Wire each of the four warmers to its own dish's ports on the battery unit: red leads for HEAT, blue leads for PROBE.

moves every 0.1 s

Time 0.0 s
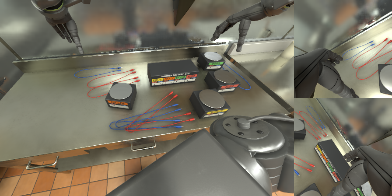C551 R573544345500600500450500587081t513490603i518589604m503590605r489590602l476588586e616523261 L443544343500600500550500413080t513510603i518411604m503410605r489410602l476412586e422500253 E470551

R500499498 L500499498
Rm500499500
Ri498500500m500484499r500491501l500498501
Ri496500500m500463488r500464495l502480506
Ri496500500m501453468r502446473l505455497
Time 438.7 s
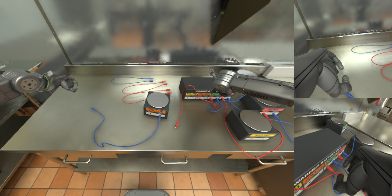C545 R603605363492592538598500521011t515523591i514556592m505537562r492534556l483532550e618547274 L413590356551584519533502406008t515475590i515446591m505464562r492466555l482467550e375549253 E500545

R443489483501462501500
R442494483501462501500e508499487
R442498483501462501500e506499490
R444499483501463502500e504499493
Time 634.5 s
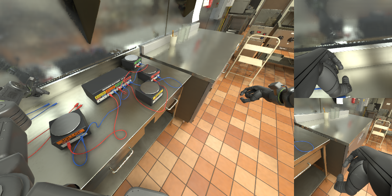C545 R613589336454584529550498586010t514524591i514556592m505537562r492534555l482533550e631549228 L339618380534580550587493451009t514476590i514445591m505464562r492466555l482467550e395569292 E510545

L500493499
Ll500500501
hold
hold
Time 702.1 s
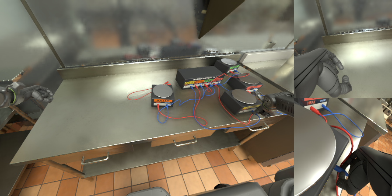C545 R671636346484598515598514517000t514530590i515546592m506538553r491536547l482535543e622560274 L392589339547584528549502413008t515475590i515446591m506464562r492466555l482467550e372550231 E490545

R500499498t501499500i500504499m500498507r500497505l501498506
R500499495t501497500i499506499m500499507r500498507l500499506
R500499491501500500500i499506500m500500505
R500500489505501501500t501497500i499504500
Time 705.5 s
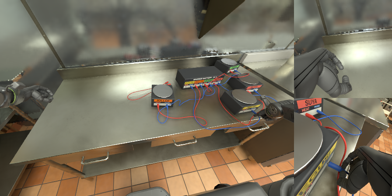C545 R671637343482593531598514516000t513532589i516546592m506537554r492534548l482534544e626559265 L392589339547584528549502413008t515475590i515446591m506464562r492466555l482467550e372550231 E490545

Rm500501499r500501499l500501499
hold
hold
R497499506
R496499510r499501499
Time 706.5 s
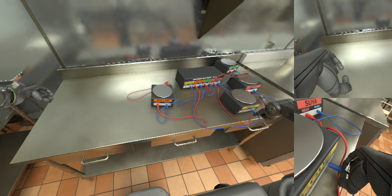C545 R671637345482593531598513516000t512532589i516546592m506538553r491536547l482535543e625559267 L392589339547584529549502413008t515475590i515446591m506464562r492466555l482467550e372550232 E490545

R494499507
R493499507
R493498507
hold
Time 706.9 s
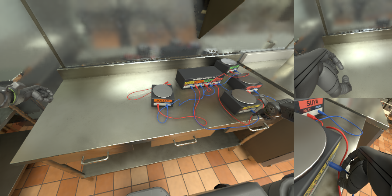C545 R671637345482593531598514516000t513532589i516546592m506538553r491536547l482535543e625559267 L392589339547584528549502413008t515475590i515446591m506464562r492466555l482467550e372550231 E490545

hold
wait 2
R497498500
R499498496
R499499496
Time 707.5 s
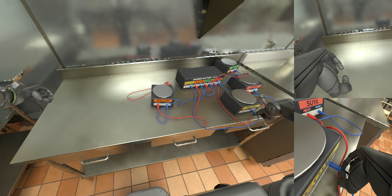C545 R670637344482593531598514516000t513532589i516546592m506538553r491536547l482535543e625559266 L392589339547584528549502413008t515475590i515446591m506464562r492466555l482467550e372550231 E490545

hold
R499498498
R499498498
hold
hold
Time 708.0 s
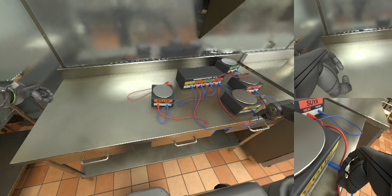C545 R671637343482593531598514517000t514532589i517546592m506538553r491536547l482535543e626559264 L392589338547584528549502413008t515475590i515446591m506464562r492466555l482467550e372550230 E490545

Rt501507496i501491494m500500501r500500501l500500501
R499498499t501501498i500498497m500499504r500499503l501499503
Rt500494501i499506500m500499507r501498507l501498506
Rt500492502i499508500m499501506r500499505l500499504
Rt500492501i498508500m500500505
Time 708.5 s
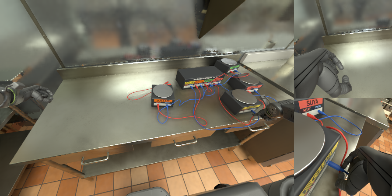C545 R671636343482593531598514517003t515528590i516551592m505537559r492534553l482533547e626559264 L392589338547584528549502413008t515475590i515446591m506464562r492466555l482467550e372550230 E490545

Rt500496500m500500504r500500502l500500501
Rt500499500i499501500l500500501
Rr500500502l500500501
Rl500500501
Rr500500501
R500497498
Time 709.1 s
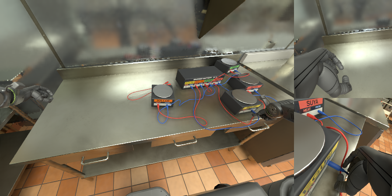C545 R671636343482593531598514517009t514524591i515555592m505537563r491534555l482533549e626559264 L392589338547584528549502413008t515475590i515446591m506464562r492466555l482467550e372550230 E490545

R501493497
R502487494
R502482490
R503479486
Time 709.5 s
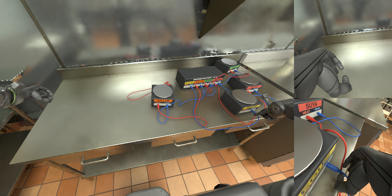C545 R671633342482593531598513516009t514524591i515555592m505537563r492534555l482533549e627558261 L392589338547584528549502413008t515475590i515446591m506464562r492466555l482467550e372550230 E490545

R502476485
R502478487
hold
hold
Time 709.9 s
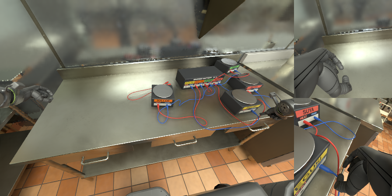C545 R672627339482593531598513516009t514524591i515555592m505537563r492534555l482533549e628558255 L392589339547584528549502413008t515475590i515446591m506464562r492466555l482467550e372550231 E490545

R500497498
hold
hold
hold
hold
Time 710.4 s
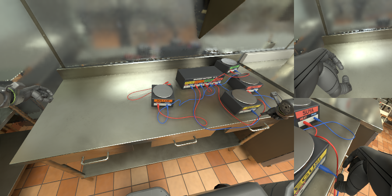C545 R672626338482593531598513517009t514524591i515555592m505537563r492534555l482533549e628557254 L392589338547584528549502413008t515475590i515446591m506464562r492466555l482467550e372550230 E490545

R498482499 L508508507499501502500t500501500i500499500
R493463501501498500500 L515514514498503504500
R479446505502493499500 L515515514
R463440510503487499500e502502479 L509509509
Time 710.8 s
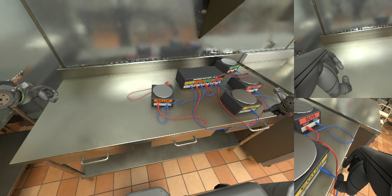C545 R671620339482593531598513517009t514524591i515555592m505537563r492534555l482533549e629557251 L394592341545585526547502412009t515476590i515445592m506464562r492466555l482467550e373550235 E490545

R445445514504481499500e502504480
R432455517505477499500 L501500499500500500500
R423470520506474499500
R418483522506472499500
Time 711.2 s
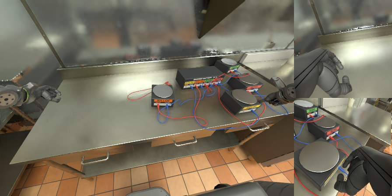C545 R651603344476592531591510540009t514524591i515555592m505537563r492534555l482533549e630558246 L396594343545586525547502412009t515476590i515445592m506464562r492466555l482467550e373549237 E490545

R415492523507471500500
R414497523507471501500
R414497522507471502500
R414497522506470502500
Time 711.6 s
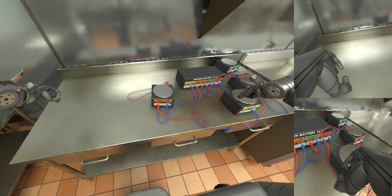C545 R625601352468590529575506566009t514524591i515555592m505537563r492534555l482533549e629557248 L396594343545586525547502412009t515476590i515445592m506464562r492466555l482467550e373549236 E490545

R414493522506470502500
R414489523506471503500
R415484523506471504500
R417480522506472504500
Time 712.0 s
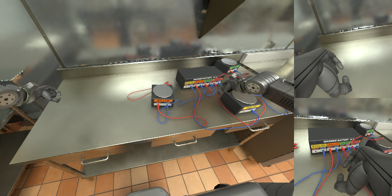C545 R598598360458588523551502586009t514524591i515555592m505537563r492534555l482533549e628555257 L396594343545586525547502412009t515476590i515445592m506464562r492466555l482467550e373549236 E490545

R423478521506473504500
R430478518505476504500e487490538 Le501500501
R443481515504480504500
R456484511503485503500
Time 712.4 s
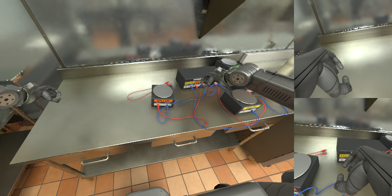C545 R576592366450585515526499597009t514524591i515555592m505537563r492534555l482533549e625553268 L396594342545586525547502412009t515476590i515445592m506464562r492466555l482467550e373550236 E490545

R472489506
R485494503501495501500
hold
hold
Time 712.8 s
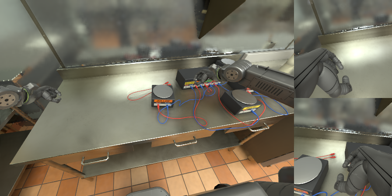C545 R569590368447584512518498598009t514524591i515555592m505537563r492534555l482533549e623552272 L396594342545586525547502412009t515476590i515445592m506464562r492466555l482467550e373550236 E490545

hold
hold
B501498499
B504490495
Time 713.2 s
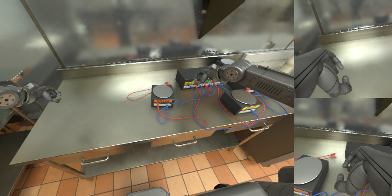C545 R569589368447584512518498598009t514524591i515555592m505537563r492534555l482533549e623553273 L396594342545586526547502412009t515476590i515445592m506464562r492466555l482467550e374550236 E490545

B509480489
B514469484
B517459479
L505499502 B520451475
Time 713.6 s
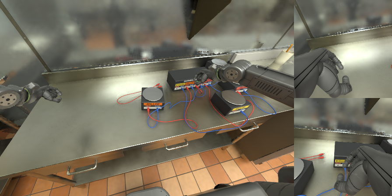C545 R569590369447584512518498598009t514524591i515555592m505537563r492534555l482533549e624553273 L397594343545586525547502412009t515476590i515445592m506464562r492466555l482467550e375550237 E490545

B523445472
B525441470
B525439469
B525439468
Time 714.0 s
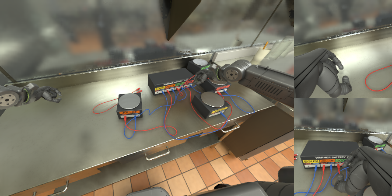C545 R568590368447584511518498598009t514524591i515555592m505537563r492534555l482533549e620552272 L396594342545586525547502412009t515476590i515445592m506464562r492466555l482467550e370550233 E490545

R501499498 B525440469
B524444471
B521450474
B518457478
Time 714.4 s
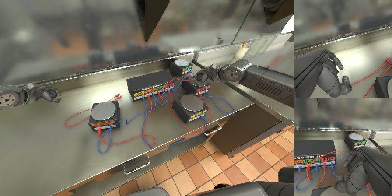C545 R568590367447584511518498598009t514524591i515555592m505537563r492534555l482533549e619552271 L396594342544586525547502412009t515476590i515445592m506464562r492466555l482467550e370550233 E490545

B514466483
B510476488
B506487493
hold
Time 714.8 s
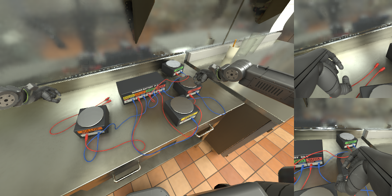C545 R568590367447584511518498598009t514524591i515555592m505537563r492534555l482533549e622552271 L395594342544586525547502412009t515476590i515445592m506464562r492466555l482467550e372550235 E490545

hold
hold
hold
hold
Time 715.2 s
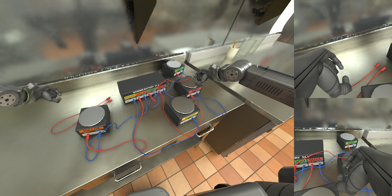C545 R569589368447584512518498598009t514524591i515555592m505537563r492534555l482533549e624552272 L396594343545586525547502412009t515476590i515445592m506464562r492466555l482467550e374550237 E490545

L512506509499501502500
L521514519497503505500
L534519532496505508500
L544520543494507510500
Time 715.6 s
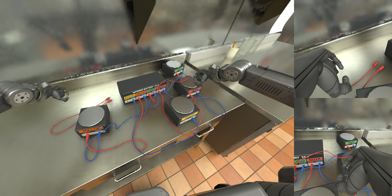C545 R569590368447584511518498598009t514524591i515555592m505537563r492534555l482533549e623552273 L403599349541589521543501410009t515476590i515445592m506464562r492466555l482467550e375549244 E490545

L552518550494508512500e530490572
L557516553494508513500
L557521552494508514500
L554530548495507513500
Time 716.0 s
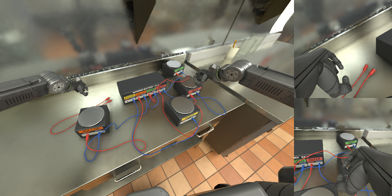C545 R568590368447584511518498598009t514524591i515555592m505537563r492534555l482533549e623552272 L419605365530595511535500406009t515476590i515445592m506464562r492466555l482467550e385547266 E490545

L546544541496506512500
L538554533497505509500e548524551
Re499500502 L526559522499504507500e539528536
L515557513
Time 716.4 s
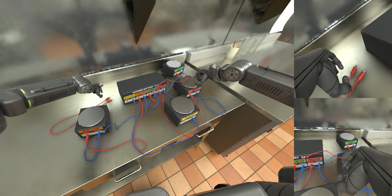C545 R568590368447584511518498598009t514524591i515555592m505537563r492534555l482533549e623552272 L431622375521598506529499404009t515476590i515445592m506464562r492466555l482467550e400553282 E490545

L507549505
L502539501
L500525499
hold
